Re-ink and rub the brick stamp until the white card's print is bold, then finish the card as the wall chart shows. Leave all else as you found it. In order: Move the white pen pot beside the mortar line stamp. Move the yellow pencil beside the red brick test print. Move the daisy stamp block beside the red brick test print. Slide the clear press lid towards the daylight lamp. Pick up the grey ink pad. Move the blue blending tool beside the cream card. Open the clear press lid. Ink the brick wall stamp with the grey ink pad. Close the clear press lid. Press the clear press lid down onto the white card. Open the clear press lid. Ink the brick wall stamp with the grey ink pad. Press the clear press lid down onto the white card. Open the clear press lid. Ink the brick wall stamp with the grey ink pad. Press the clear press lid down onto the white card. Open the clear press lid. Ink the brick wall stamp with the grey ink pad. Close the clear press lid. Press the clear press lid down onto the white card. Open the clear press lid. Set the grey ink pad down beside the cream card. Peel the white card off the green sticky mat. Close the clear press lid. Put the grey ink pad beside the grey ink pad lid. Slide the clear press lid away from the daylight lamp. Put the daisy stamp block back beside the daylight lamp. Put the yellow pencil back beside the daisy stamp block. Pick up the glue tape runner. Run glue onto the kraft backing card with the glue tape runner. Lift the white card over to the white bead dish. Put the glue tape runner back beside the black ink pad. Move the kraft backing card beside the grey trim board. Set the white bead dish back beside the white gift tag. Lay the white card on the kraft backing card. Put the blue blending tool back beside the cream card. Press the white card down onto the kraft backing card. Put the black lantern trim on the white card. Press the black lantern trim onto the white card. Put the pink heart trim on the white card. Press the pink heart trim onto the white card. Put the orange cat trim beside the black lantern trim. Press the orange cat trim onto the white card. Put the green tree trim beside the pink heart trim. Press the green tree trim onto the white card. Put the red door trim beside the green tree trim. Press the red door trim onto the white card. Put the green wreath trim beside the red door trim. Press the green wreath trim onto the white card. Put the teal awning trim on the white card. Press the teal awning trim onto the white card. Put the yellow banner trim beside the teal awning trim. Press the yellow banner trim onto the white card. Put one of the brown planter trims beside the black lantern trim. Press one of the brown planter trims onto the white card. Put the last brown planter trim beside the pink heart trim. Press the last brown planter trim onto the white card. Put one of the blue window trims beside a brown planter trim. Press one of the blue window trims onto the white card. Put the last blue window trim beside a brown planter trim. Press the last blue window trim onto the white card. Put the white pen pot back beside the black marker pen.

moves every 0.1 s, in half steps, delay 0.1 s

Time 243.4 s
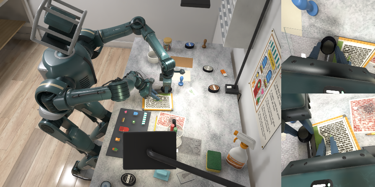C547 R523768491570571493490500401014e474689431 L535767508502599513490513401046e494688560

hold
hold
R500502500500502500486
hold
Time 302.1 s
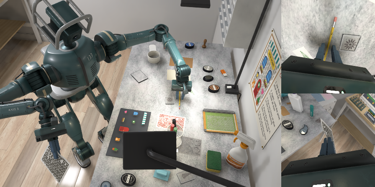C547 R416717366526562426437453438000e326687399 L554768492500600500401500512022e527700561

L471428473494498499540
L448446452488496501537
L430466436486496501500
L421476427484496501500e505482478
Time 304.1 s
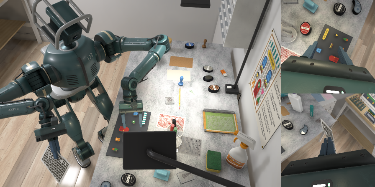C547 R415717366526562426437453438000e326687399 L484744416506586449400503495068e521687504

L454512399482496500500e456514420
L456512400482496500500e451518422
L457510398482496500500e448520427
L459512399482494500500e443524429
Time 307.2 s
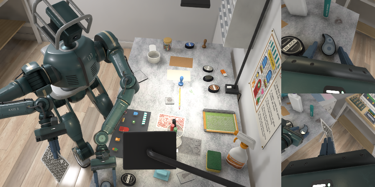C547 R415717366526562426437453438000e326687399 L458770357513558419401501485068e483715466

L500500500500498500460
L500500500500500500460
L500500500500500500460
L502500501500500500460
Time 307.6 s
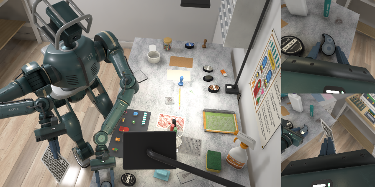C547 R415717366526562426437453438000e326687399 L458770357513558419401501484047e483715465

L500500500500500500490
L500500500499500502490
L500500500499500502490
L500500500500500500500
hold
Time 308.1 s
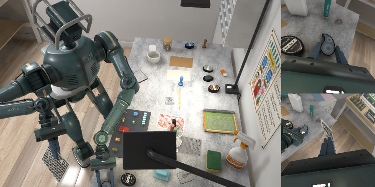C547 R415717366526562426437453438000e326687399 L458770357513557419401500484046e483715466

hold
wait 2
R513494484500520500500 L500472500
R526488473500540500500 L500444500
R534486470499544502500 L506424501
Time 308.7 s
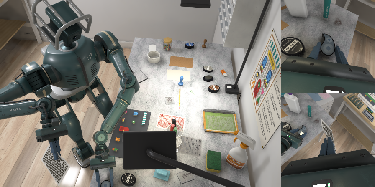C547 R418716363516562424429453447000e335683396 L458764357513557419401500484046e484712466

R524488476500538500500 L512422504501498503500
R512494486500522500500e540486492 L520428509503488515500e524454510
Re519490499 L531442514504476531500e524466515
L543454516505468541500
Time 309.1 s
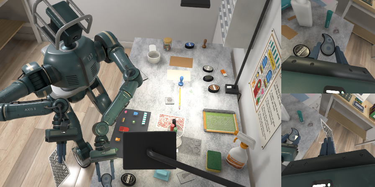C547 R422715360502563422421453461000e346678394 L463749359514560421404490475046e489703468

L549462519507464547500
R500500500 L554466522508462549500
L554468522509462548500
L554468522509462548500
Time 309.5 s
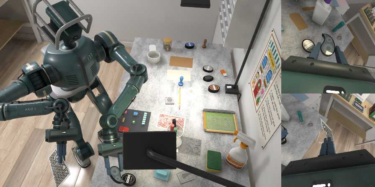C547 R422715360502562422421453460000e346678394 L473742364512569428423461450046e496701472

L554468522508462549500
L554466522506462548500
L552466521507462547500
L552466521509462548500
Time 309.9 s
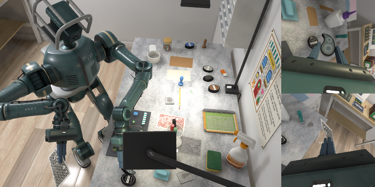C547 R422714360502562422421453460000e345678394 L484735369505575434458442430046e502701476

L552466521509462548500
L551466523508462549500
L550466522507462547500
L543470518506468540500
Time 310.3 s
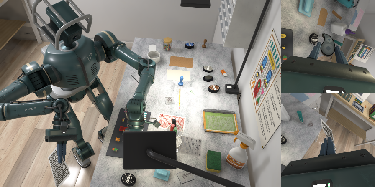C547 R422714360502562422421453460000e345678394 L495727373496579439500439421046e506699480

L532478512505476530500
L517488507502486517500
hold
L500500500
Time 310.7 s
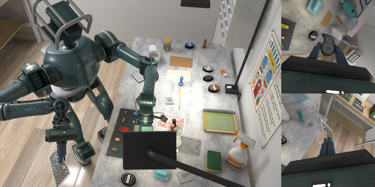C547 R422714360502562422421453460000e345678394 L499724375492579439518441421046e507699481

hold
B500500501
B498504508
B495510520
B490517535
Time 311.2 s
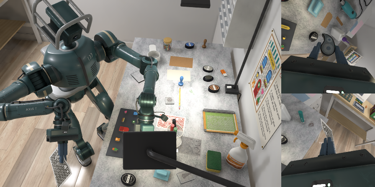C547 R426715362504563422422453458000e349678395 L503724379493579439520442421046e509699485

B486523549
B483529560
B482532567
B481533570
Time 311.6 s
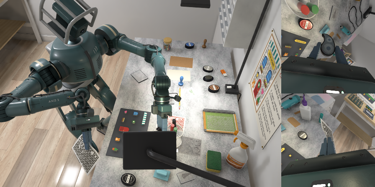C547 R454715381517563424430453446000e373678400 L528724410503579439533441426046e515699516

B480533571
B480532568
B483528560
B486523550
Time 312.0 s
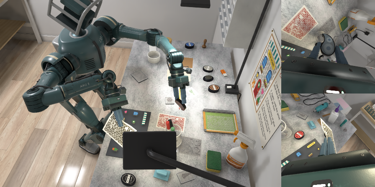C547 R483714409531562428442453434000e400678412 L550724453515579441547441434046e517699553

B490518538
B494512525
B498505511
B500504508
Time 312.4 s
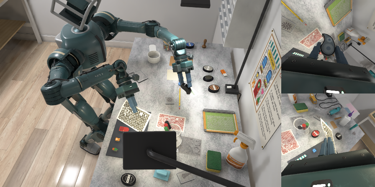C547 R494714422537562431448453429000e411678418 L556724471520579442552441438046e515699569

B500509517
B499517531
B499523542
B498528551
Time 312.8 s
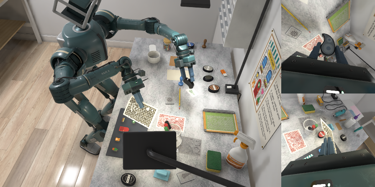C547 R505714435543562435453453425000e423678424 L564724488525579444557441442046e515699582

B498532558
B497535563
B498536565
B498535564
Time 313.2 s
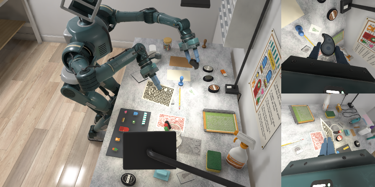C547 R528714468553562443468453418000e449678442 L576724530534579449566441453046e511699615

B498532560
B497529553
B498525545
B499519535
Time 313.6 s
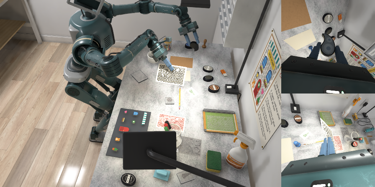C547 R543714500562562452481453414000e469678462 L580724570542579455573441464046e503699642

B500512524
B500506511
hold
hold
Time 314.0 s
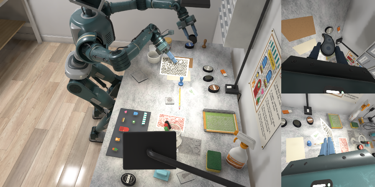C547 R546714509564562455485453413000e474678468 L581724580544579457574441467046e500699650

hold
hold
L501520498
L502544496
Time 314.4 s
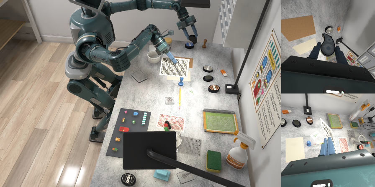C547 R546714509564562455485453413000e473678468 L581727580544579457574441467046e500699649

L505568496
L505576496500502500500
L503576495
L503568495
